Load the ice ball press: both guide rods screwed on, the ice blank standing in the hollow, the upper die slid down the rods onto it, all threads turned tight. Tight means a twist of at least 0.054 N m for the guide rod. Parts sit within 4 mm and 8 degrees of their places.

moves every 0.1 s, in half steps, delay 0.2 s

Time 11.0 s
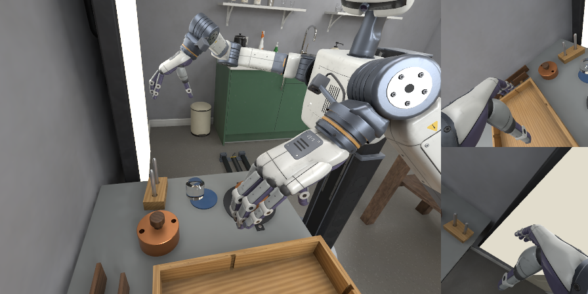C532 R466564427500600500403500477096t515488623i521606624m504606625r487607622l472604602e514543508 L526565312500600500597500523096t515512623i521394624m504394625r487393622l472396602e612568296

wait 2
Li501500500r500511501l500502501
Li502500500m501500500r500542494l502524507
Li502500500m502500500r502563467l506554496
Lr503549448l507560467
Ll504536455
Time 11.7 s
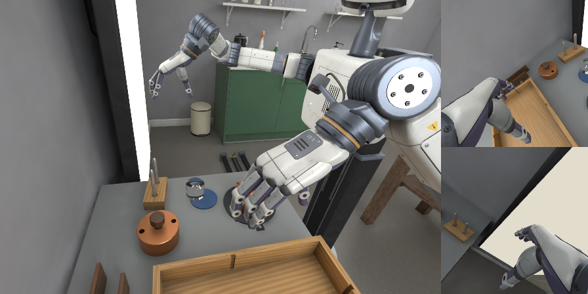C532 R466564427500600500403500477096t515488623i521606624m504606625r487607622l472604602e514543508 L526565312500600500597500523096t515512623i523395624m505394625r487425619l473413608e612568296

Ll501509466
Ll500499486
Lt500499500i500501500m500501500r500499495l501499494
L493502507t500488501i500515501m500512500
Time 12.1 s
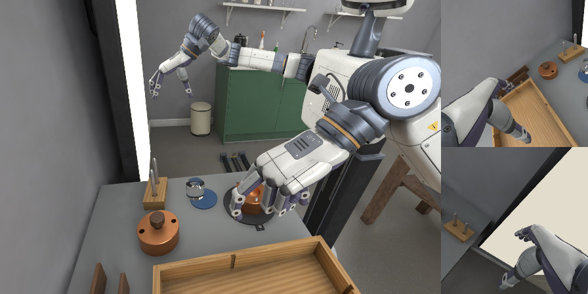C532 R466564427500600500403500477096t515488623i521606624m504606625r487607622l472604602e514543508 L526565312500600500597500523096t515512623i523394624m506394625r490461571l478462563e612568296

L480506517500504500500t500488501
L462514533500506500500t500486501i501512500m500512500
L444520548500508500500t500488500i501511500m500512500
L426524564500510500500t500487500i500512500m500512500
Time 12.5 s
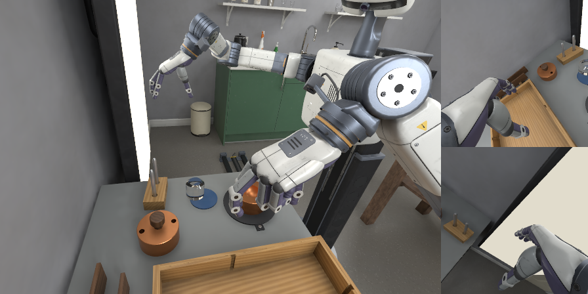C532 R466564427500600500403500477096t515488623i521606624m504606625r487607622l472604602e514543508 L524566314500600500598500521079t515501624i523409625m506405625r490460566l479461559e610568297

L413528576500514500500t500487500i500512500m500512500
L404532583500514500500t500489500i500512500m501512500
L400534586500514500500t500490500i500512500m501512500
L402532584500514500500t500491500i500511500m500512500
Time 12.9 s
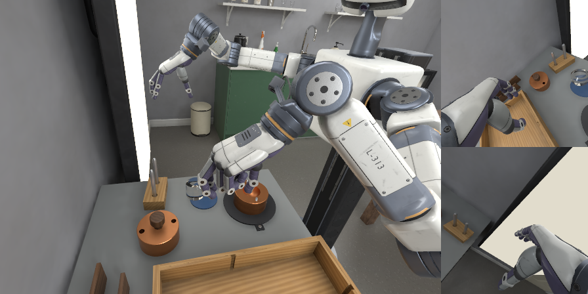C532 R466564427500600500403500477096t515488623i521606624m504606625r487607622l472604602e514543508 L508571328500600500599500513048t515485625i524423625m506420625r490460566l479461559e594573302

L404532583500516502500t500490500i500506500
L402532586500516502500t500497500i500504500m500506500
L402532586500514502500t500496500
L402532584500514502500t500496499i500503499m500502499
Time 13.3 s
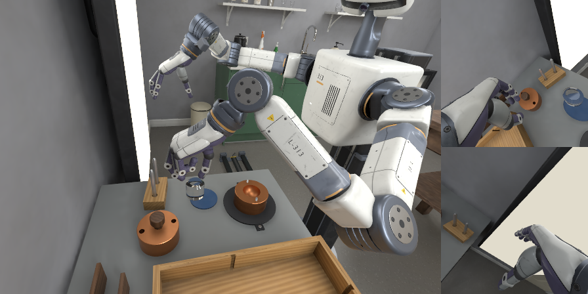C532 R466564427500600500403500477096t515488623i521606624m504606625r487607622l472604602e514543508 L488578345501600500600499502024t515473625i524435626m506434625r490460566l479461559e575576314

L404532583500514502500t501488497i499506498m500505498r500500498l500500498
L415536574500512502500t500497499i500501499m500502499r500500499l500499500
L431540560500510502500t500494498i499502499m500504499r500499498l500500499
L454540536500508502500t499505501i500496501m500498501r500500501l500500501
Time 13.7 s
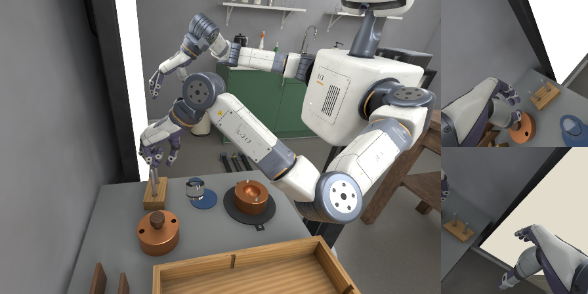C532 R466564427500600500403500477096t515488623i521606624m504606625r487607622l472604602e514543508 L468585363501600500600499492011t516466623i523440624m506439624r490460565l479461558e559576328

L476540517
L492530503t500505502l500500501
hold
hold
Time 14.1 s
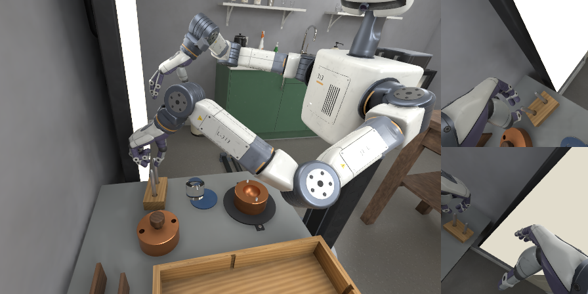C532 R466564427500600500403500477096t515488623i521606624m504606625r487607622l472604602e514543508 L460593370500600500599500487017t515469624i523437625m506437625r490460566l479461559e554577337

L502500500
hold
hold
hold
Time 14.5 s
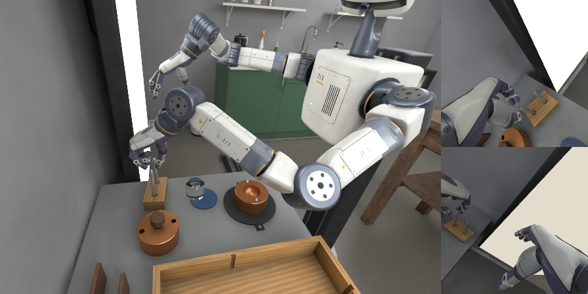C532 R466564427500600500403500477096t515488623i521606624m504606625r487607622l472604602e514543508 L460594370500600500599500488018t515470625i523437625m506437625r490460566l479461559e554578337

L500504498
L500508498
L500510498500498498500
L500512498
L500512500
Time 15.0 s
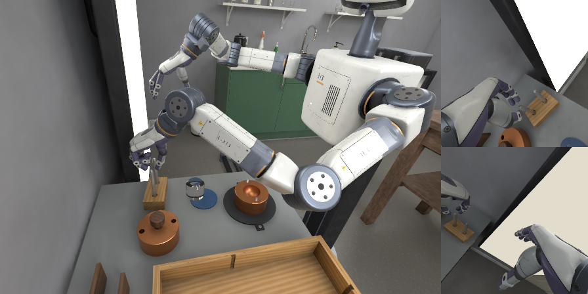C532 R466564427500600500403500477096t515488623i521606624m504606625r487607622l472604602e514543508 L460595370500600500599500488018t515470625i523437625m506437625r490460566l479461559e554578337

L500512500
L500510500
L500510500
L500510500
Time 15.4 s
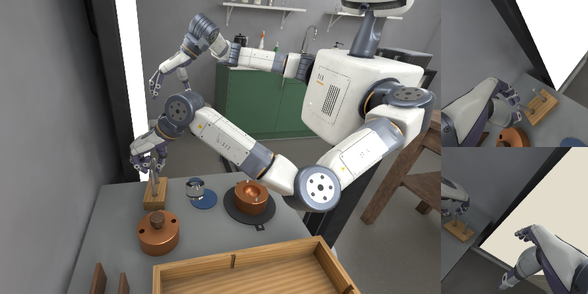C532 R466564427500600500403500477096t515488623i521606624m504606625r487607622l472604602e514543508 L460597370501600500599499488018t515470625i523437625m506437625r490460566l479461559e555579337

L500512500
L500512500
L500512500
L500510500
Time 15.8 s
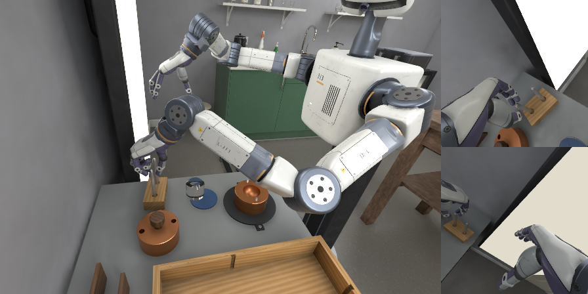C532 R466564427500600500403500477096t515488623i521606624m504606625r487607622l472604602e514543508 L460599370501600500599499488018t515470625i523437625m506437625r490460566l479461559e555580337

L500512500
L500512500
L500512500
L500508500
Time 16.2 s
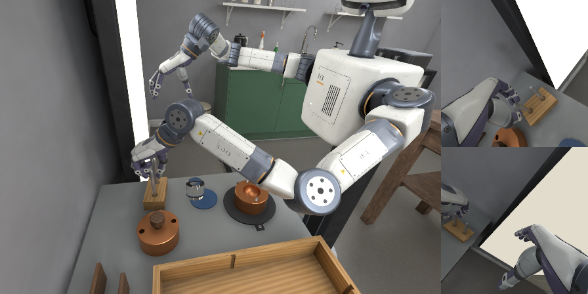C532 R466564427500600500403500477096t515488623i521606624m504606625r487607622l472604602e514543508 L460602370501600500599499488018t515470625i523437625m506437625r490460566l479461559e556582337

hold
hold
Lt500498500m500501500
Lt500494500i500504500m500504500
Lt500494500
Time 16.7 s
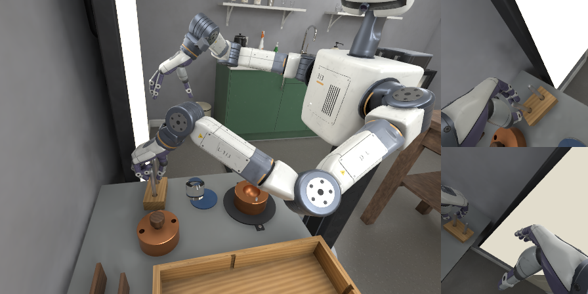C532 R466564427500600500403500477096t515488623i521606624m504606625r487607622l472604602e514543508 L460603370501600500599499488018t515470625i523437625m506437625r490460566l479461559e556582337

Lt500494500i500504500m500505500
Lt500495500i500504500m500505500
Lt500495500i500504500m500505500
Lt500498499i501500500m500501500
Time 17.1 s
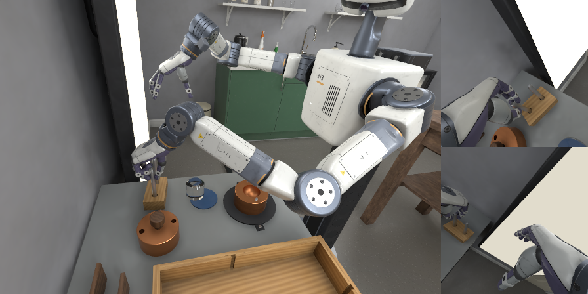C532 R466564427500600500403500477096t515488623i521606624m504606625r487607622l472604602e514543508 L460603370501600500599499488007t515464625i524441625m506442625r490460566l479461559e556582337

Lt501492497i499502499m500502498r500500499
Lt501485495i499506498m499505497r500500497l500500497
Lt501482493i498509497m499508496l501500497
Lt501484494r500500497
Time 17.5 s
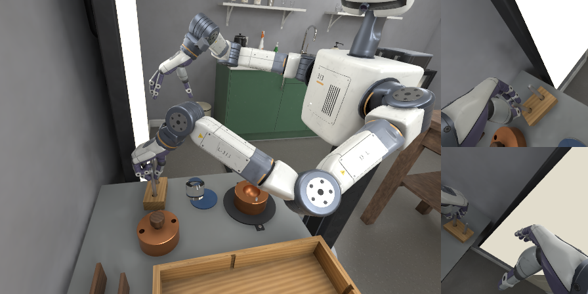C532 R466564427500600500403500477096t515488623i521606624m504606625r487607622l472604602e514543508 L460603370501600500599499488004t515462624i524441625m507444625r490460565l479461559e556582337

Lt502485494i498510496r500500497l501499498
Li498511496r500500497l500500498
Lm500504498r500500497l500500498
Lm500503499r500500497l500500498
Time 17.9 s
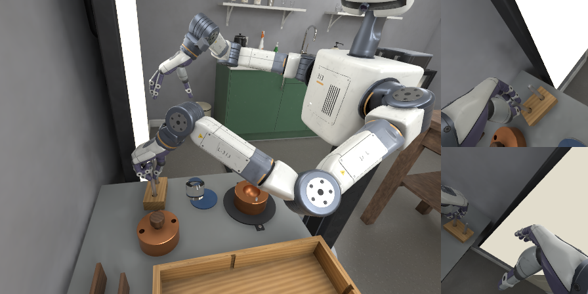C532 R466564427500600500403500477096t515488623i521606624m504606625r487607622l472604602e514543508 L460603370501600500599499488000t515459624i524441625m506447624r490460561l479460555e556582337

hold
Li497511496l501501500
Li497509497
hold
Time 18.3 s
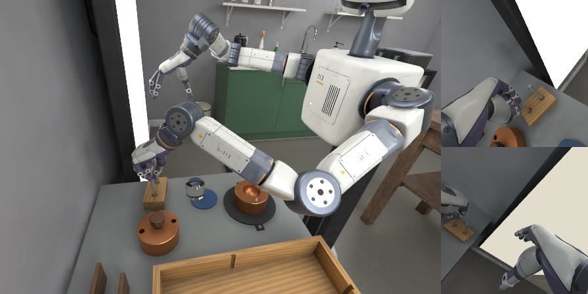C532 R466564427500600500403500477096t515488623i521606624m504606625r487607622l472604602e514543508 L460603370501600500599499488000t515459624i525441625m506447624r491460558l479460553e556582337

Ll501501501
hold
hold
hold
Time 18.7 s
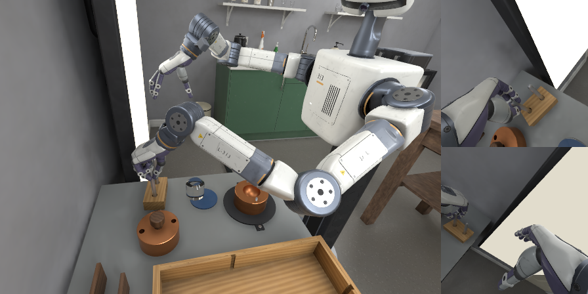C532 R466564427500600500403500477096t515488623i521606624m504606625r487607622l472604602e514543508 L460603370501600500599499488000t515459624i524441626m506447624r491460558l480462554e556582337

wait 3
L500482500
L500464500
L500442500500502502500
L502432502
L506422501500504500500
L515426504500506500500
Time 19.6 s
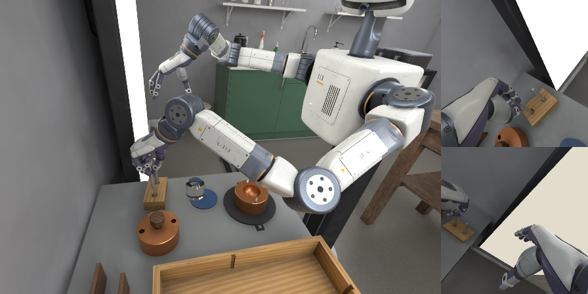C532 R466564427500600500403500477096t515488623i521606624m504606625r487607622l472604602e514543508 L460597370500600500599500488000t515459624i524440626m506447624r491460558l480462554e555580337

L543444508498506502500e511486474
L574466512498506502500e529506460
L597484515500506502500
L605494518500506502500
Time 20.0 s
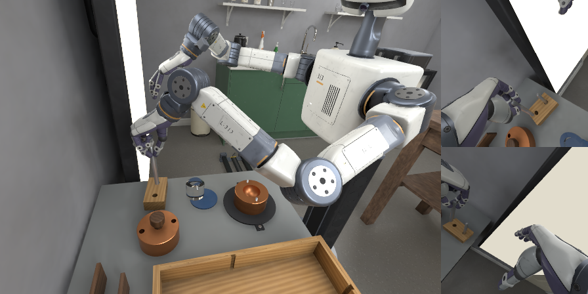C532 R465564427500600500403500477096t515488623i521606624m504606625r487607622l472604602e514543508 L464583371499600500599501485000t515459624i524440626m506447624r491460558l480462554e554574335

L610502522500506502500
L610502522500508502500
L610502522
L608500522500506500500
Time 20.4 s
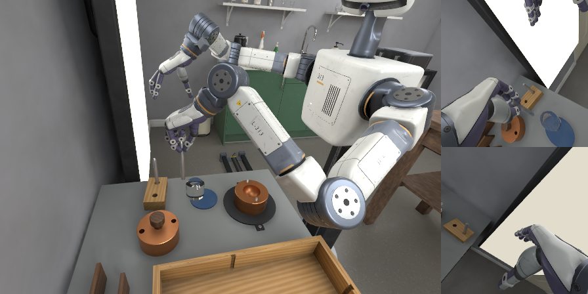C532 R466564427500600500403500477096t515488623i521606624m504606625r487607622l472604602e514543508 L484580374496600499598503481000t515459624i524440626m506447624r491460558l480462554e563580326

L608500522500508500500
L608502520502508502500
L606502520502506502500e543508472
L601502519500506500500e541484460
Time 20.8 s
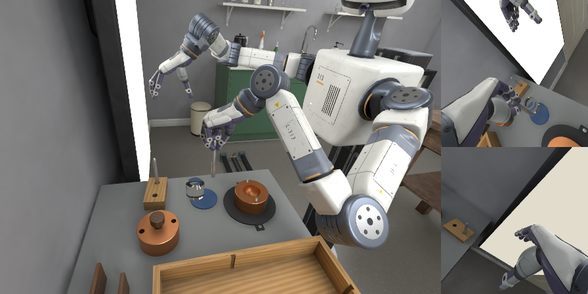C532 R466564427500600500403500477096t515488623i521606624m504606625r487607622l472604602e514543508 L507580378495600499597505476000t515459624i524440626m506447624r491460558l480462554e572584320

L583504515e532480466
L562508512500504500500e527492478
L538516509
L519520504
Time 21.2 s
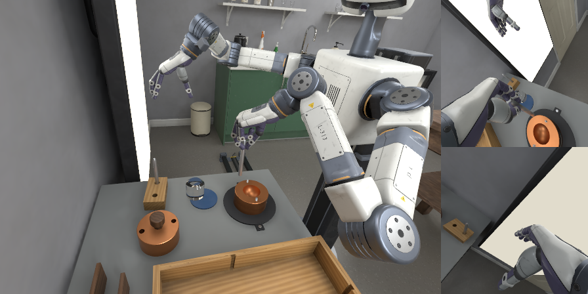C532 R466564427500600500403500477096t515488623i521606624m504606625r487607622l472604602e514543508 L526581382493600500596507472000t515459624i524440626m506447624r491460558l480462554e580583313

L506516501
hold
hold
hold
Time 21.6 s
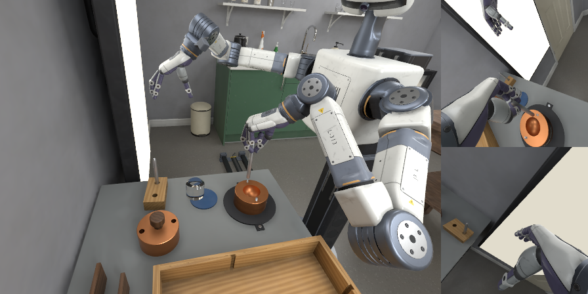C532 R466564427500600500403500477096t515488623i521606624m504606625r487607622l472604602e514543508 L532584383493600500595507471000t515459624i524440626m506447624r491460558l480462554e584584312

hold
L502504500504500499500
L502510500508500499500
L502514498510500499500
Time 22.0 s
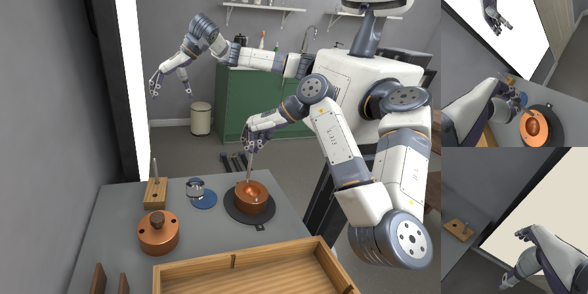C532 R466564427500600500403500477096t515488623i521606624m504606625r487607622l472604602e514543508 L532585383493600501595507471000t515459624i524440626m506447624r491460558l480462554e585585312

L502512498510500499500
hold
hold
hold
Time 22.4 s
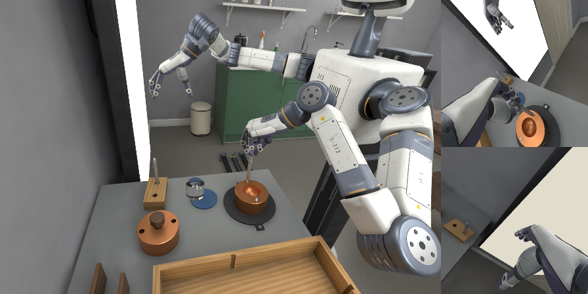C532 R466564427500600500403500477096t515488623i521606624m504606625r487607622l472604602e514543508 L532587383494600507596508471000t515459624i524440626m506447624r491460558l480462554e589587311

hold
L500500500
hold
hold
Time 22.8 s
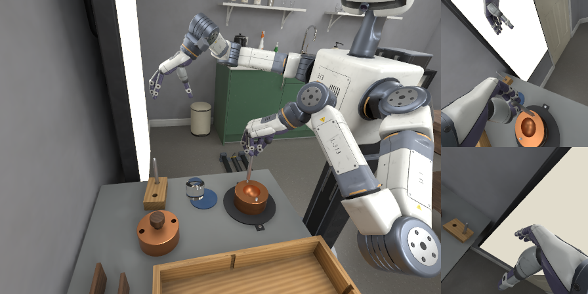C532 R466564427500600500403500477096t515488623i521606624m504606625r487607622l472604602e514543508 L532587383494600507596508471000t515459624i524440626m506447624r491460558l480462554e589587311

L500500500
L500502500
L500504500
L500504500
L500504500
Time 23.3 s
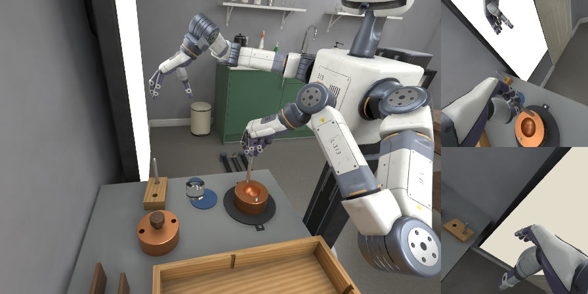C532 R466564427500600500403500477096t515488623i521606624m504606625r487607622l472604602e514543508 L532587383494600507596508471000t515459624i524440626m506447624r491460558l480462554e589587311

L500506500
L500508500
L500508500
L500506500
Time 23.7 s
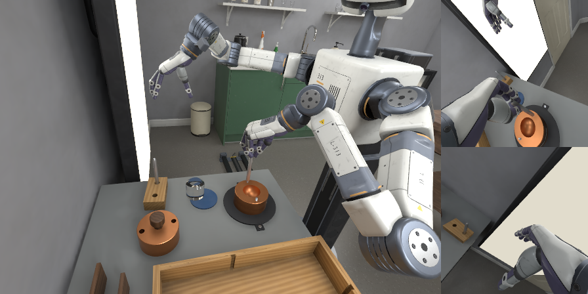C532 R466564427500600500403500477096t515488623i521606624m504606625r487607622l472604602e514543508 L532589383494600507596508471000t515459624i524440626m506447624r491460558l480462554e590588310

L500504500
L500498500
hold
hold
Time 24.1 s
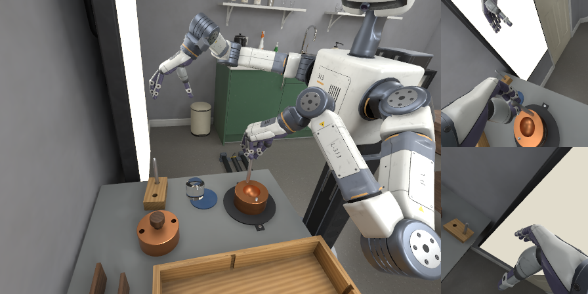C532 R466564427500600500403500477096t515488623i521606624m504606625r487607622l472604602e514543508 L532589383494600507596508471000t515459624i524441626m506448624r491460558l480462554e591588310

hold
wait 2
L498500500500514500500t500502500i500502499m501498501r499500508l499499505
L498500500500530500500t501494498i499505498m500501500r499499507
L498500498500554500500t501486495i498509497m500504498r500499502l500498501
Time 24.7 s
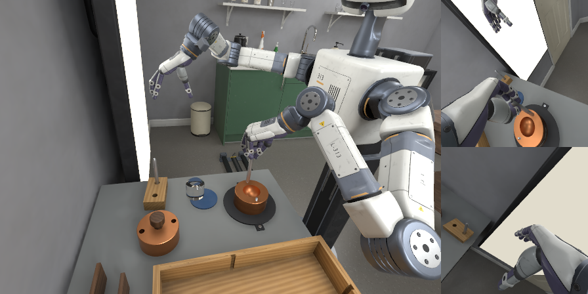C532 R466564427500600500403500477096t515488623i521606624m504606625r487607622l472604602e514543508 L532589383494600507596508471000t515459624i524441626m506448624r491460558l480462554e591588310

L498500498500574500500t502480492i498511496m500506497r500500497l501499497
L496500499502590500500r500500497
L494500499502602500500t501482493i498512496r500500497l500500498e470502514
L494498501500608500500r500500497l500500498
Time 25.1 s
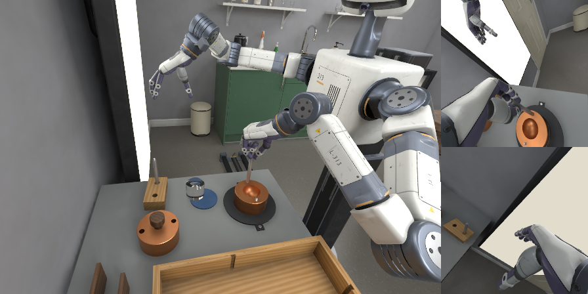C532 R466564427500600500403500477096t515488623i521606624m504606625r487607622l472604602e514543508 L532590382497600508580507440000t516459624i524440626m506448623r490460563l479460557e595586308

L494498503500610500500l500499498
L494498503500610500500r500499497l500499498
L497498504502612500500e414470540
L497498506500612502500m499504498l500499498e417436527
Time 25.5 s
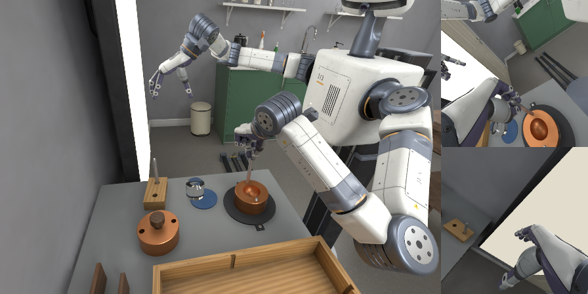C532 R466564427500600500403500477096t515488623i521606624m504606625r487607622l472604602e514543508 L531590382504600508520507402000t516458624i525441626m506449623r490460559l479460554e585586312

L497498506500610502500r500499499e422408518
L499498506500608500500e425398524
L499498508500608500500e430400534
L499498508500606500500t503483493r499499499e437390539
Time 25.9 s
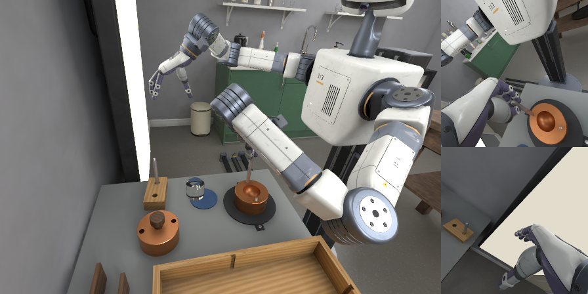C532 R466564427500600500403500477096t515488623i521606624m504606625r487607622l472604602e514543508 L530590383508600504445508417000t515458624i525441626m506450623r490459557l478459552e568575319

Re500500498 L501498508500600500500e447372541
Re500500498 L503498506498588500500e459374542
L503498506498572502500t502482492i497513495r500499500e473396540
L503498504500546500500e486436528
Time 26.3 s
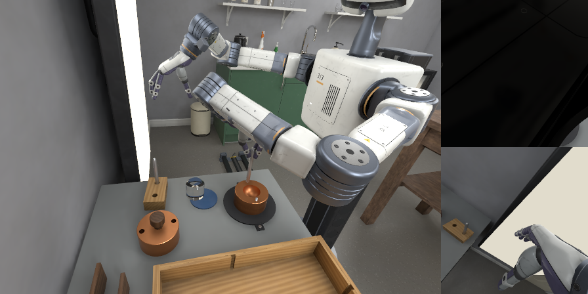C532 R465564427500600500403500477096t515488623i521606624m504606625r487607622l472604602e514543508 L530590384509600498403509477000t515458624i525441626m505450623r490458556l478458551e555553326

L502498500500520500500
hold
hold
hold
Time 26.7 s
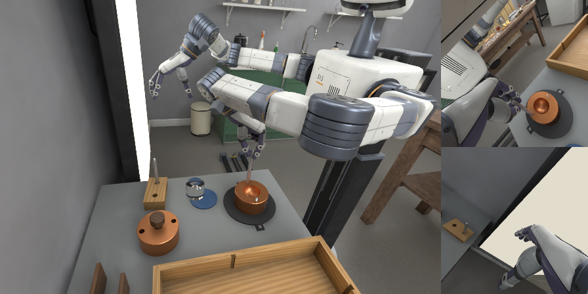C532 R466564427500600500403500477096t515488623i521606624m504606625r487607622l472604602e514543508 L530590384508600494401508512000t515458623i525441626m505450623r490457556l478458551e551538332

L502500500500498500500t502489496i498508498m500501500
L502498500500494500500t500498500i500501500m500501500e504486497
L502498500500484502500t500502500i500498500m500498500
L502498500499472506500t500503500i500496500m500496500
L502500498497450508500t500508499i500493499m500490500r500501501l500501501
